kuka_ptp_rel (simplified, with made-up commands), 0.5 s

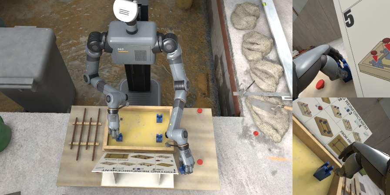R joints 11 20 -37 120 -17 -76 37, 556 -98 304, 33 -12 -94, 94 13 32, 33, tips 17 21 124, 26 71 125, 6 71 124, -13 40 66. L joints 26 23 -16 72 -11 -46 63, 746 322 229, 40 -2 -92, -81 -47 -34, 33, tips 17 -21 124, 26 -71 125, 6 -70 125, -13 -40 67. Torso joints 583. Base. Camera 966 120 1609, -45 -2 -89, -3 100 -1

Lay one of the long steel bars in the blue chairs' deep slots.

R: PTP_REL {A1 -5.95, A2 16.01, A3 14.17, A4 7.98, A5 34.39, A6 13.31, A7 -21.29}
R: GRIP(18.6)
R: SET_thumb({thumb_x 0.1, thumb_y -0.3, thumb_z 0.1})
R: SET_index({index_x -0.6, index_y -4.2, index_z 0.0})
R: SET_middle({middle_x 0.0, middle_y -4.7, middle_z 0.1})
R: SET_ring({ring_x 0.5, ring_y 1.0, ring_z 0.4})
L: PTP_REL {A1 -0.03, A2 0.03, A3 0.04, A4 0.01, A5 0.06, A6 0.04, A7 -0.03}
L: GRIP(10.6)
L: SET_thumb({thumb_x 1.9, thumb_y -13.5, thumb_z -5.5})
L: SET_index({index_x -0.4, index_y 9.5, index_z -3.6})
L: SET_middle({middle_x 0.0, middle_y 8.7, middle_z -3.8})
L: SET_ring({ring_x 0.1, ring_y 0.2, ring_z -3.8})
